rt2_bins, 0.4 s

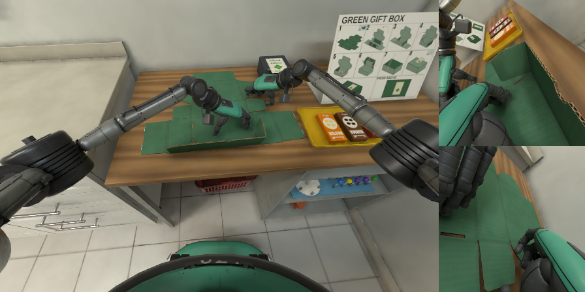R 678 -160 15, 24 -1 -97, 47 88 11, 36, tips 15 11 111, 15 80 110, 6 44 74, -10 40 66, -22 39 60. L 520 -43 15, 3 -3 -100, -22 97 -4, 96, tips 15 12 123, 21 -106 124, 4 -105 126, -13 -107 122, -28 -104 102. Base. Head 0 49. Camera 120 1 481, 58 0 -82, 0 -100 0

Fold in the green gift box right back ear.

0 126 146 156 128 129 128 171 128 129 127 128 128 128 128 128 128 128 128 128 128 128 128 128 128 128 128 128 128 5 128 128 128 128 128 128 128 128 128 128 128 128 128 128 128 128 128 128 128 128
